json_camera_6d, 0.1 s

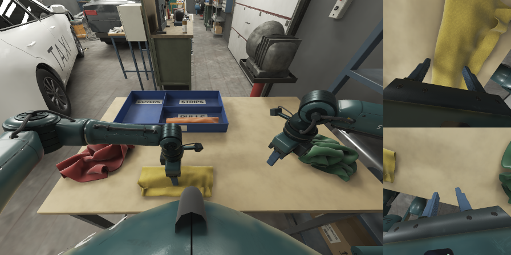R 279 102 457, 0 71 71, 87 -35 36, 40. L -60 172 539, -1 70 71, 1 71 -70, 78. Base. Head 0 45. Camera 526, 0 -71 -71
{"right": {"position": [0.279, 0.102, 0.457], "rotation": [-0.501, -0.613, 0.611, 0.866, -0.352, 0.356], "gripper": 0.040}, "left": {"position": [-0.060, 0.172, 0.539], "rotation": [1.000, -0.003, 0.012, 0.010, 0.715, -0.699], "gripper": 0.078}, "base": [0.000, 0.000, 0.000], "head": [-0.001, 0.785]}

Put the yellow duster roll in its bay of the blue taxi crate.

{"right": {"position": [0.279, 0.102, 0.457], "rotation": [-0.501, -0.613, 0.611, 0.866, -0.352, 0.356], "gripper": 0.040}, "left": {"position": [-0.060, 0.174, 0.541], "rotation": [1.000, -0.003, 0.012, 0.011, 0.715, -0.699], "gripper": 0.078}, "base": [0.000, 0.000, 0.000], "head": [-0.001, 0.786]}
